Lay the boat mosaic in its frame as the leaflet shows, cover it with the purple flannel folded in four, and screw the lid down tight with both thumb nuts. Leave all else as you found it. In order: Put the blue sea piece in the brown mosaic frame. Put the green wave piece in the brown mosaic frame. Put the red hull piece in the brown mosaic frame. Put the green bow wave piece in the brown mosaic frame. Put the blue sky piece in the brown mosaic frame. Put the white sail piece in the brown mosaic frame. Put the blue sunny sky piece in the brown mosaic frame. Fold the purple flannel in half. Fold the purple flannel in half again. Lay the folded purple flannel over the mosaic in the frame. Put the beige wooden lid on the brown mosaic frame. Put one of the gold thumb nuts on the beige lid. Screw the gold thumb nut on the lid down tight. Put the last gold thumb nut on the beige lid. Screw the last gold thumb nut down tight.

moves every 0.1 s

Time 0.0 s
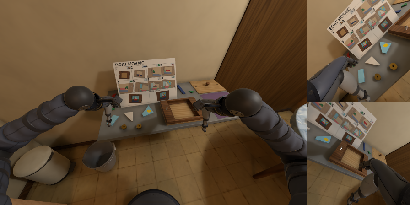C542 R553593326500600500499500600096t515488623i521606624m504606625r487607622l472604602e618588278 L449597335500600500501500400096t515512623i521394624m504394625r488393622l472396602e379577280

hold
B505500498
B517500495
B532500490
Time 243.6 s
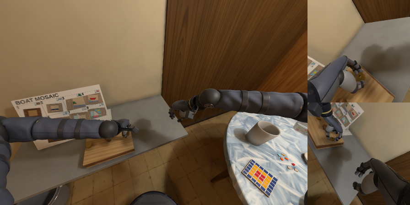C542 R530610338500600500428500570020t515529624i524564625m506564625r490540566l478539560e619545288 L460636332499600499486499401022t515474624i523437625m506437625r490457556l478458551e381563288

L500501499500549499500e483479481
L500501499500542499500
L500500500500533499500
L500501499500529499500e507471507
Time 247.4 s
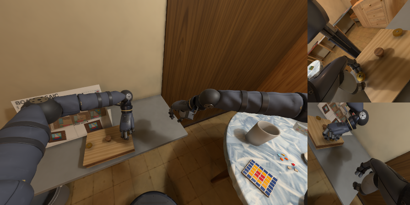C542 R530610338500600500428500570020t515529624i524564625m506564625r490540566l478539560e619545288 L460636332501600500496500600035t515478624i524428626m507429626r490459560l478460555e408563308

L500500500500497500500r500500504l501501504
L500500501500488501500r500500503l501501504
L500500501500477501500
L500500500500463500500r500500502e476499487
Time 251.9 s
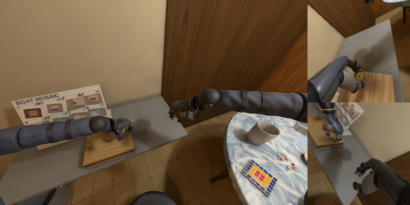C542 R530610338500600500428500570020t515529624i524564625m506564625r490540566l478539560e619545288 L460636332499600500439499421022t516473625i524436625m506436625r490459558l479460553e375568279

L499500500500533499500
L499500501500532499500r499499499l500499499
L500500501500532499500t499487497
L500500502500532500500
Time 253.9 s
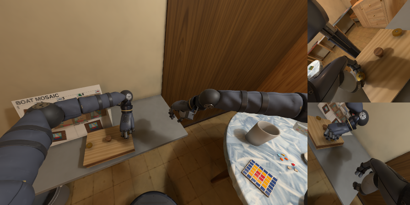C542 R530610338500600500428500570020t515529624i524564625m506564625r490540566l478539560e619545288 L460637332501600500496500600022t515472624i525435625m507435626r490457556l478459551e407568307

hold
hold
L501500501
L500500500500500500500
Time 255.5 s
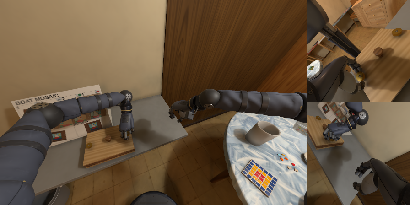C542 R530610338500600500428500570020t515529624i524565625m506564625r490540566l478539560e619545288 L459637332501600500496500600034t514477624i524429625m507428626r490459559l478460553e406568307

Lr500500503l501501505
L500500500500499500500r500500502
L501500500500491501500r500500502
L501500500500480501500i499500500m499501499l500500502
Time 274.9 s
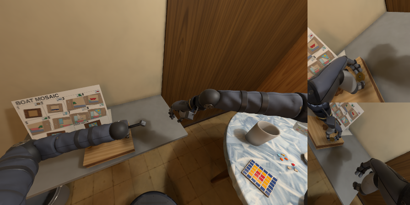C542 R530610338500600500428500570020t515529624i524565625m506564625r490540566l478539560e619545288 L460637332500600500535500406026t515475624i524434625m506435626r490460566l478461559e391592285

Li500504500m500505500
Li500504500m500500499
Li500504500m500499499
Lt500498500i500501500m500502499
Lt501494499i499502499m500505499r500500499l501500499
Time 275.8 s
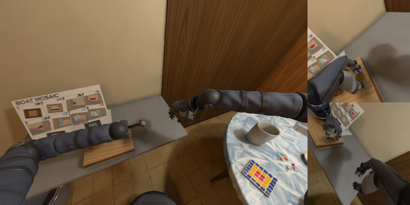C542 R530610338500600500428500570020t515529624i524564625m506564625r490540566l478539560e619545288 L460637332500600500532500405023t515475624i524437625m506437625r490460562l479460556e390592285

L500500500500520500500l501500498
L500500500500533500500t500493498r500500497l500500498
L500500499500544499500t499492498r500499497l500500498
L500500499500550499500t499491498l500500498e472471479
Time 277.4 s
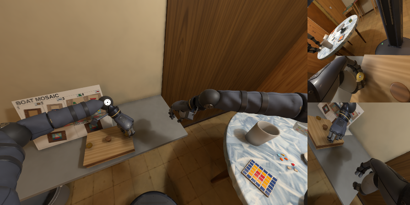C542 R530610338500600500428500570020t515529624i524564625m506564625r490540566l478539560e619545288 L460637332500600501415500553022t516474624i524436625m506437625r490457556l478458551e386574291

L499501502499551500500t497490497
L500501502499552501500
L500501501500551501500e536491527
L500500502500542501500
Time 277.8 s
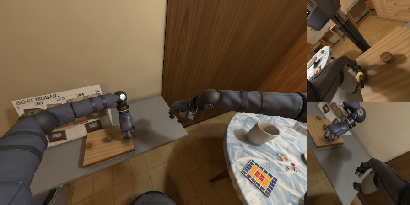C542 R530610338500600500428500570020t515529624i524564625m506564625r490540566l478539560e619545288 L460637332501600500475500597022t516474624i524436625m506437625r490457556l478458551e401572303

L500500502500530501500
L500500502500517501500
hold
hold
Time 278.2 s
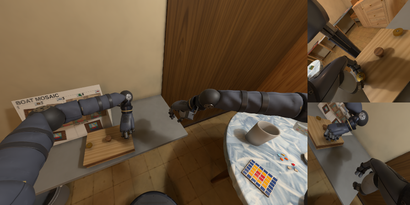C542 R530610338500600500428500570020t515529624i524565625m506564625r490540566l478539560e619545288 L460637332501600499496501600022t515473624i524436626m506437626r490457556l478458551e407571307

L500500500500500500500
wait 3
L500500500500500500500
hold
hold
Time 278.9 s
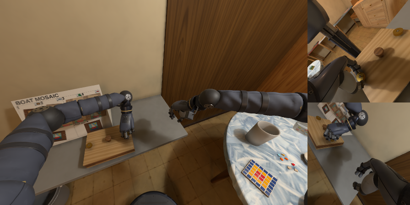C542 R530610338500600500428500570020t515529624i524564625m506564625r490540566l478539560e619545288 L460637331501600499496501600022t515474624i524436625m506437626r490457556l478458551e406571306

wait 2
Lt499495499i500503499m500504498
Lt500499500i500501500m500501500
Lt500501500i500498500m500499500
Lt500502500i500497500m500497500
Lt500504500i500496500m500496500
Li500496500m500496500
Lt500501500i500495500m500494500r500501502l500501501
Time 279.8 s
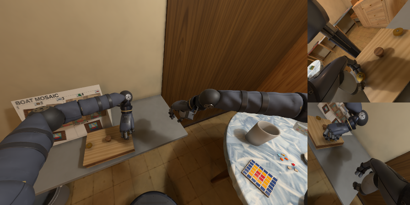C542 R530610338500600500428500570020t515529624i524564625m506564625r490540566l478539560e619545288 L460637331501600499496501600029t515477624i524433626m506433626r490457556l478458551e406571306

Lt500499500r500502504
L500500500500496501500i500498500r500501503l501502505
L501500501501487501500r500501506l501501504
L501500502501474501500
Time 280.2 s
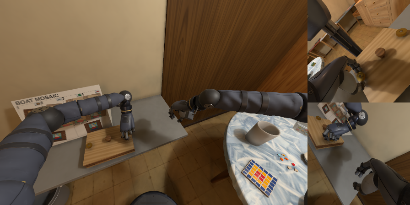C542 R530610338500600500428500570020t515529624i524564625m506564625r490540566l478539560e619545288 L460637332500600500491500600034t515477624i524429626m506428626r490459559l478460554e405571305

L500500501500461500500t500500501l500500502e475503484
L499500500500453500500r500500502
L499500500500449500500r500500502l500500502e464499474
L500500499500449499500
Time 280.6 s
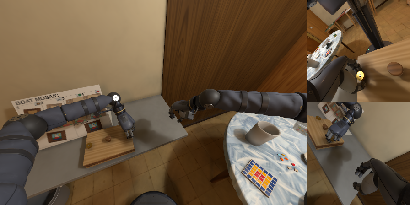C542 R530610338500600500428500570020t515529624i524564625m506564625r490540566l478539560e619545288 L460637332499600500428499569034t515477625i524429626m506428626r491459564l478461557e393572297

L500499500501449499500r500500502l500500502
L500499500501450500500
L500499500500453499500e475492473
L500500500500456499500
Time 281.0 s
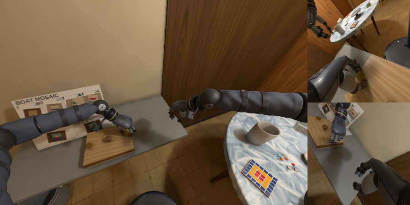C542 R530610338500600500428500570020t515529624i524565625m506564625r490540566l478539560e619545288 L460637332499600500400499501034t515477625i524429626m506428626r490459566l478461559e380570284

L500500499501460500500
L501500499501464500500
L501499499500465499500e493508486
L501499499500464499500e497524485
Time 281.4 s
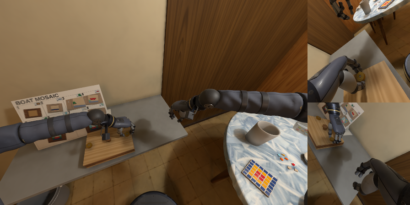C542 R530610338500600500428500570020t515529624i524564625m506564625r490540566l478539560e619545288 L460637332500600500415499447034t515477625i524429626m506428626r490459566l478461559e375570277

L500500500500463500500e501533486
L500500501500460501500e507535492
L500500501500455501500
L500500501501451501500
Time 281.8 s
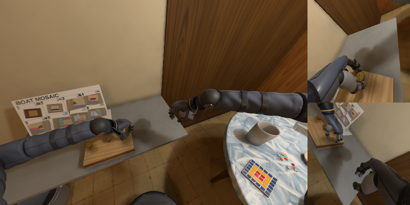C542 R530610338500600500428500570020t515529624i524564625m506564625r490540566l478539560e619545288 L460637332500600499461499408034t515477625i524429626m506428626r490459566l478461559e378584274

L500500501501450501500
L500500500500454500500e530523522
L500500499500465501500
L500500500500478502500
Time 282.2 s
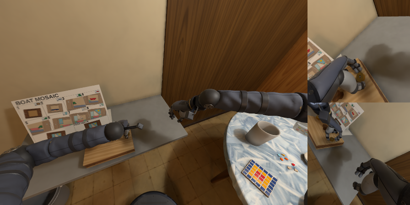C542 R530610338500600500428500570020t515529624i524564625m506564625r490540566l478539560e619545288 L460637332501600500526500403034t515477625i524429626m506428626r490459566l478461559e389594281

L500501500499490501500
hold
hold
hold
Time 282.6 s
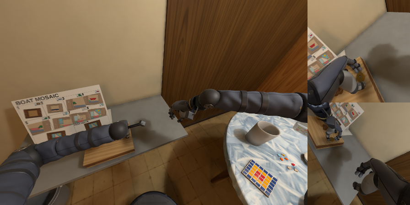C542 R530610338500600500428500570020t515529624i524564625m506564625r490540566l478539560e619545288 L460637332500600500535500406034t515477625i524429626m506428626r490459566l478461559e391596283

Lt500494500i500506500m500506500
hold
Lt500498500i500506500m500506500
Li500506500m500506500
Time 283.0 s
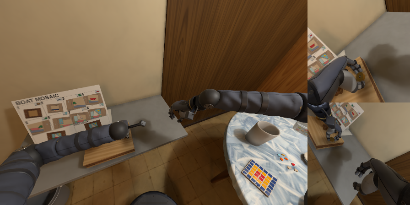C542 R530610338500600500428500570020t515529624i524564625m506564625r490540566l478539560e619545288 L460637332500600500534500406026t515475625i524435626m506435626r490459566l478461559e391596283

L500500500t500500499i500506500m500506500
Li500506499m500501499
Lt501492498i499502499m500503498
Lt501482496i499505498m500506497r500500497l501500498
Lt502478495i498507498m499509497
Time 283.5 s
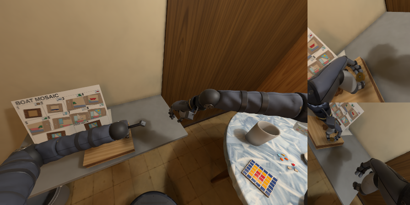C542 R530610338500600500428500570020t515529624i524564625m506564625r490540566l478539560e619545288 L460637332500600500534500406023t515475624i524438626m506437625r490459566l478461559e391596283

Lt501481495i499509497l501499497
L500499500500505500500r499500497
L500500501500514500500l500500498e487489496
L500500500500527500500m500509496r500500497l500500498
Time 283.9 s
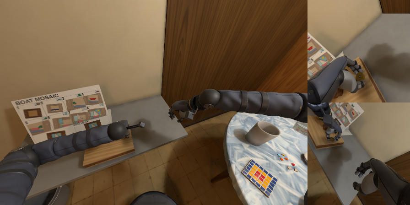C542 R530610338500600500428500570020t515529624i524564625m506564625r490540566l478539560e619545288 L460637332500600500525500403021t515474624i524438625m506437625r490459562l479460556e389593282

L500500500500540500500t501480494m500509496r500500497l500500498
L500500500500549500500t501478494i498510497m500510496l500499498
L499500500500552499500t502476492i498511496m500511495r500499497l500499498e473467483
L500500500500549499500t502475492m500512495l500499498e481463494
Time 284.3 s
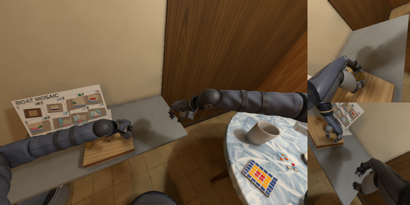C542 R530610338500600500428500570020t515529624i524564625m506564625r490540566l478539560e619545288 L460637332499600499467499406021t515473624i524438625m506437625r490459559l478459553e377582275

L500500500500543499500r500499498l500499498e489461504
L500500500500538499500t501475492r500499498e496463511
L499500500500535499500e501467514
L499500501500533499500
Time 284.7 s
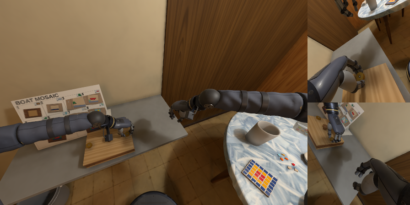C542 R530610338500600500428500570020t515529624i524564625m506564625r490540566l478539560e619545288 L460637332499600500414499449020t515473624i524439625m506437625r490458556l478458551e375566279

L499500502500532500500
L499500501500534500500
L500500501500540499500
L500500502499544499500
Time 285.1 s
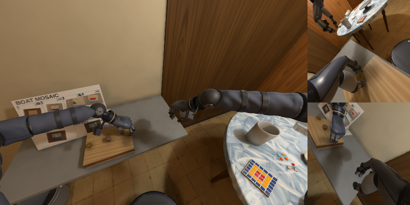C542 R530610338500600500428500570020t515529624i524564625m506564625r490540566l478539560e619545288 L460637332499600501400499501020t516473625i525438625m506437625r490458556l478458551e379567285

L500500502499547500500e526508527
L500500501500548500500
L500500501500542500500e528502526
L500500501500534500500
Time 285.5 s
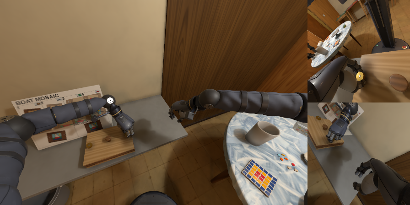C542 R530610338500600500428500570020t515529624i524564625m506564625r490540566l478539560e619545288 L460637332500600500422500563020t518473625i525437625m506437625r490458556l478458551e390570296

L500500501500530500500t498476492i497513496r499499500
L500500501500528501500
L500500501500527501500t495476492e521497515
L500500500499527501500
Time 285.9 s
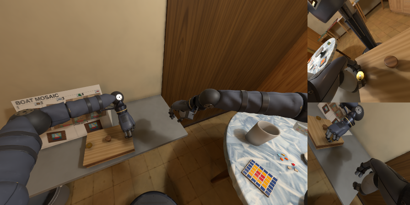C542 R530610338500600500428500570020t515529624i524564625m506564625r490540566l478539560e619545288 L460637332501600501455500589020t518472624i524435626m506439625r490457556l478458551e399569302

L499500500499526501500i498516495m500510496
L498500500500525501500
L498500500500521501500
L498500500500516501500t494477492i498517494m500508496
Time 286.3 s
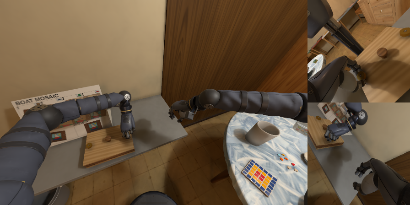C542 R530610338500600500428500570020t515529624i524564625m506564625r490540566l478539560e619545288 L460637332501600500488500599019t518472624i524435626m506440625r489457556l478458551e406569306

hold
L497500501500503500500
hold
Lt492477492i498518494
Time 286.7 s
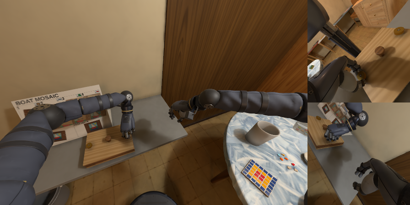C542 R530610338500600500428500570020t515529624i524564625m506564625r490540566l478539560e619545288 L460637332501600500495500600019t519472624i524435626m506440625r489457556l478458551e407569307

L499500500500500500500
hold
Lt491477492m500506497
hold
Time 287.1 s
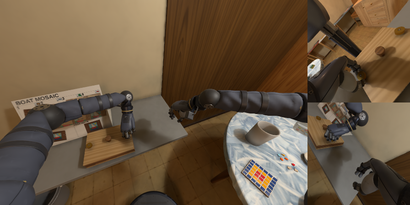C542 R530610338500600500428500570020t515529624i524564625m506564625r490540566l478539560e619545288 L461637332501600500494500600019t518472624i524435626m506440625r489457556l478458551e407570307

L500500500500500500500
hold
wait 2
Lt494479492i498517494
Lt496490497i499508498m500503499
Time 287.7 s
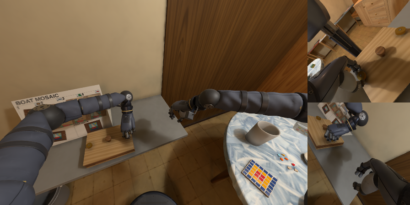C542 R530610338500600500428500570020t515529624i524564625m506564625r490540566l478539560e619545288 L461637332501600500493500600020t517472624i524435626m506440625r489457556l478458551e407570307

Lt500501500i500499500m500499500
Lt500501500i500498500m500498500
Lt500502500i500497500m500497500
Lt499503500i500497500m500496500
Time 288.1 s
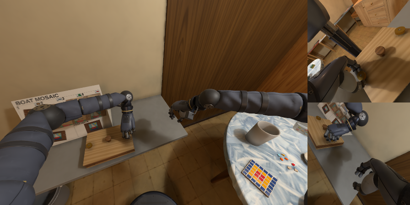C542 R530610338500600500428500570020t515529624i524564625m506564625r490540566l478539560e619545288 L461637332501600500494500600025t517475624i524432626m506437625r489457556l478458551e407570307

Lt499508500i500492500m500489500r500501502l500501502
Lt499506500i500494499m500488500r500502504l501502503
Lt499503500i500497499m500492500r500502507l501502505
Lt499500500m500498500l500501504
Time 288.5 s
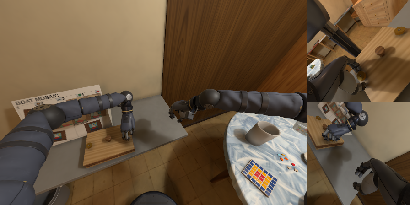C542 R530610338500600500428500570020t515529624i524564625m506564625r490540566l478539560e619545288 L461637332501600500494500600039t516480625i524426625m506426625r490459562l479460555e407570307

Li500501500l500501502
L499498500500501500500r500500502l500500502
L498496500500502501500r500500502
L498490501l501500502
